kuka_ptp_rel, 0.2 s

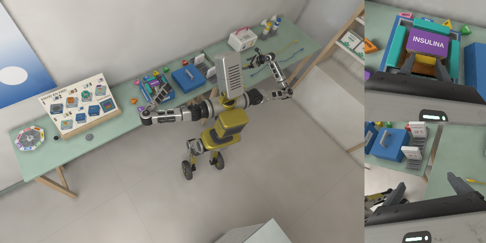R joints -13 75 37 113 -78 78 -22, 411 -371 236, 51 44 -74, 65 -76 0, 107. L joints 61 80 -72 127 -138 65 68, 462 345 116, 65 12 -75, 19 -98 0, 49. Torso joints 435. Base. Camera -578 619 1509, 43 -22 -87, -32 -94 8

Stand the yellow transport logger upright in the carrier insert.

L: PTP_REL {A1 -0.10, A2 0.19, A3 -0.04, A4 0.09, A5 -0.08, A6 -0.19, A7 0.05}
L: GRIP(61.9)
